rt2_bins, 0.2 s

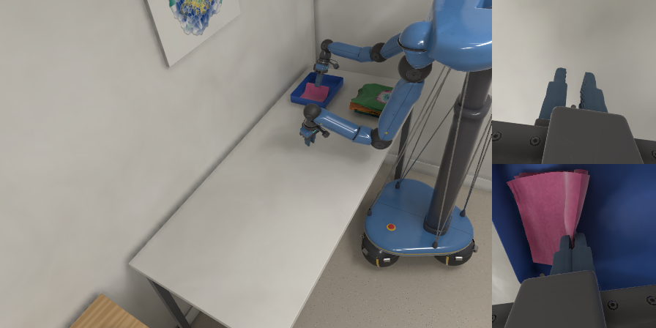R 694 -208 861, 9 43 -90, 6 -90 -43, 4. L 501 267 863, 18 -17 -97, -37 -92 9, 20. Base. Camera -203 1509 2086, 50 -54 -68, -81 -56 -16

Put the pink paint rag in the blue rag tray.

0 128 121 122 129 127 128 254 128 128 128 128 128 128 202 128 128 128
